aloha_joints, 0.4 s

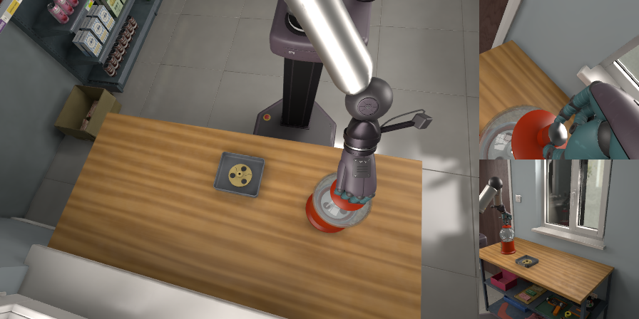R joints 23 39 56 108 96 -33 -107, 553 176 317, 0 0 -100, 98 21 0, 15, tips 15 26 125, 15 68 126, 7 43 74, -10 40 66, -22 39 60. Torso joints 838. Base. Camera 735 27 939, -31 -20 -93, -23 96 -14
[0.404, 0.683, 0.981, 1.880, 1.671, -0.578, -1.870, 0.16, 0.015, 0.026, 0.125, 0.015, 0.068, 0.126, 0.007, 0.043, 0.074, -0.010, 0.040, 0.066, -0.022, 0.039, 0.060, 0.838, 0.000, 0.000, 0.000]

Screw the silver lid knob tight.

[0.166, 0.673, 0.862, 1.806, 1.716, -0.933, -1.358, 0.00, 0.016, 0.034, 0.123, 0.017, 0.058, 0.123, 0.007, 0.043, 0.070, -0.010, 0.040, 0.061, -0.020, 0.040, 0.056, 0.838, 0.000, 0.000, 0.000]
